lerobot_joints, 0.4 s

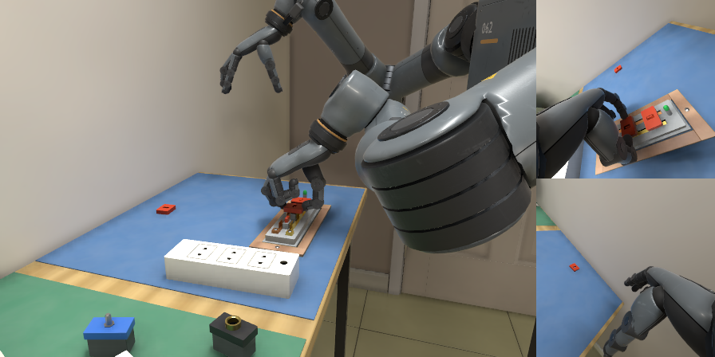R joints 24 60 -3 129 54 -97 41, 533 -289 228, 0 0 -100, 100 0 0, 96, tips 17 -13 122, 29 106 123, 6 107 125, -18 107 121. L joints 56 38 -80 128 24 -93 94, 434 -33 32, -3 1 -100, -100 8 3, 16, tips 17 -23 108, 26 -67 109, 6 -45 64, -13 -42 57. Torso joints 587. Base. Camera 425 622 296, 8 -95 -30, -100 -8 -1
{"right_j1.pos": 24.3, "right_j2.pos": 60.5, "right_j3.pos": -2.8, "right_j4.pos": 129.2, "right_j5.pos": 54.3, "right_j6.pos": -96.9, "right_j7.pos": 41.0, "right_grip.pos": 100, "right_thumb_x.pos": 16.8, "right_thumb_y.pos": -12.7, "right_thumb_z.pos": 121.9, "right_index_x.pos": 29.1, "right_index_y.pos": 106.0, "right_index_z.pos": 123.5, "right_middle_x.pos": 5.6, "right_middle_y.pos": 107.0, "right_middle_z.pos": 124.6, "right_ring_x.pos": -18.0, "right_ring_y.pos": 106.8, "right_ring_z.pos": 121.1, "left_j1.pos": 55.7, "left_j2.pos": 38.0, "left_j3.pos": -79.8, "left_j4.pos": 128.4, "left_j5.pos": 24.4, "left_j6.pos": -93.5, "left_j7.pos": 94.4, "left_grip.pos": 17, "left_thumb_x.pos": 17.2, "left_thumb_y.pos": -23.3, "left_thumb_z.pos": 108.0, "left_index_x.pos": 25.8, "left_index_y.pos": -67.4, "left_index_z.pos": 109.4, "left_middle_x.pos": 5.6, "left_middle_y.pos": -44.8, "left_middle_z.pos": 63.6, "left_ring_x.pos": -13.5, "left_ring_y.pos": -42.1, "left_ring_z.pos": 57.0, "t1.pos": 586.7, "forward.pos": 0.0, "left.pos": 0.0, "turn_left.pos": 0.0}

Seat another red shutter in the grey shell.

{"right_j1.pos": 24.3, "right_j2.pos": 60.5, "right_j3.pos": -2.8, "right_j4.pos": 129.2, "right_j5.pos": 54.3, "right_j6.pos": -96.8, "right_j7.pos": 41.0, "right_grip.pos": 100, "right_thumb_x.pos": 16.8, "right_thumb_y.pos": -12.7, "right_thumb_z.pos": 121.9, "right_index_x.pos": 29.1, "right_index_y.pos": 105.9, "right_index_z.pos": 123.5, "right_middle_x.pos": 5.6, "right_middle_y.pos": 107.0, "right_middle_z.pos": 124.6, "right_ring_x.pos": -18.0, "right_ring_y.pos": 106.8, "right_ring_z.pos": 121.1, "left_j1.pos": 55.4, "left_j2.pos": 37.8, "left_j3.pos": -80.3, "left_j4.pos": 127.9, "left_j5.pos": 23.7, "left_j6.pos": -93.0, "left_j7.pos": 94.4, "left_grip.pos": 1, "left_thumb_x.pos": 18.3, "left_thumb_y.pos": -28.3, "left_thumb_z.pos": 105.9, "left_index_x.pos": 24.8, "left_index_y.pos": -60.5, "left_index_z.pos": 106.6, "left_middle_x.pos": 5.6, "left_middle_y.pos": -44.9, "left_middle_z.pos": 63.5, "left_ring_x.pos": -13.3, "left_ring_y.pos": -41.3, "left_ring_z.pos": 57.7, "t1.pos": 586.7, "forward.pos": 0.0, "left.pos": 0.0, "turn_left.pos": 0.0}
